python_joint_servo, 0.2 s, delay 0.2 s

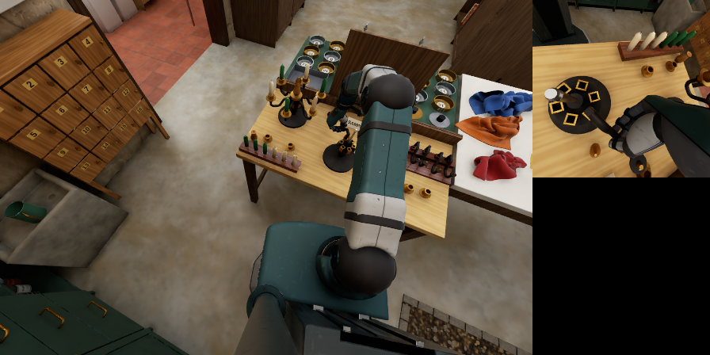R joints 1 62 69 46 -107, 674 -52 124, 20 -58 -79, -19 77 -61, 6, tips 16 37 125, 24 58 125, 6 57 125. Torso joints 735. Base. Camera 1 184 886, 43 8 -90, 17 -98 0
arm.servo_j([0.025, 1.085, 1.204, 0.807, -1.867])
arm.gripper.move(0.006)
arm.move_thumb(0.016, 0.037, 0.125)
arm.move_index(0.024, 0.058, 0.125)
arm.move_middle(0.006, 0.057, 0.125)
torso.move(0.735)
base.move(0.000, 0.000, 0.000)

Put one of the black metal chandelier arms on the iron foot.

arm.servo_j([0.025, 1.128, 1.134, 0.892, -1.925])
arm.gripper.move(0.000)
arm.move_thumb(0.016, 0.056, 0.117)
arm.move_index(0.022, 0.049, 0.121)
arm.move_middle(0.005, 0.047, 0.120)
